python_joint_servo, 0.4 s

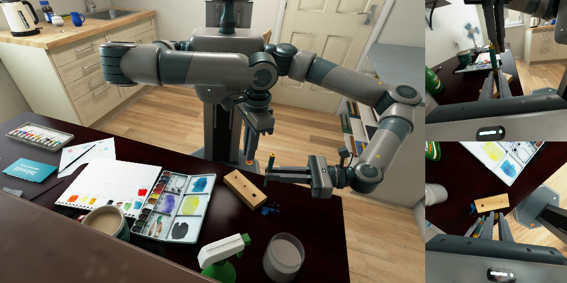R joints 106 6 -90 95 -74 89 -21, 523 92 157, 0 1 -100, -94 -35 0, 13. L joints 81 60 -99 98 -9 56 -102, 549 160 102, -13 -98 -18, -99 13 0, 13. Torso joints 526. Base. Camera 1010 14 610, -76 -5 -64, -8 100 1
right.servo_j([1.849, 0.098, -1.574, 1.659, -1.297, 1.560, -0.372])
right.gripper.move(0.013)
left.servo_j([1.408, 1.039, -1.720, 1.711, -0.163, 0.986, -1.781])
left.gripper.move(0.013)
torso.move(0.526)
base.move(0.000, 0.000, 0.000)

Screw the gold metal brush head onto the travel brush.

right.servo_j([1.916, -0.024, -1.522, 1.421, -1.240, 1.647, -0.466])
right.gripper.move(0.008)
left.servo_j([1.408, 1.038, -1.720, 1.711, -0.163, 0.985, -1.781])
left.gripper.move(0.000)
